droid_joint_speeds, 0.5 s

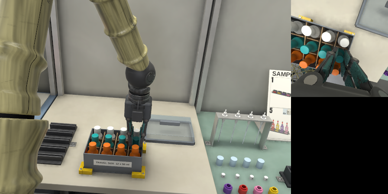R joints 148 11 -41 123 28 -29 -44, 486 -575 97, 0 0 -100, -38 -93 0, 19. Torso joints 593. Camera -192 -316 639, 81 -34 -47, -35 -93 7

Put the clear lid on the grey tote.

[0.00, 0.00, 0.00, 0.00, 0.00, 0.01, 0.00, 0.73, 0.000]
